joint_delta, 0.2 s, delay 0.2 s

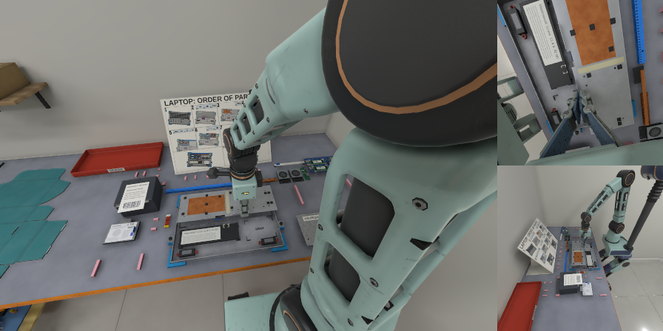R joints -20 4 -3 134 0 42 -73, 334 90 859, 0 -1 -100, 100 0 0, 1. Torso joints 243. Base. Camera 1 124 1383, 71 -10 -69, -14 -99 0

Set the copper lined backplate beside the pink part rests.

R581475436508502516353499 B500500500
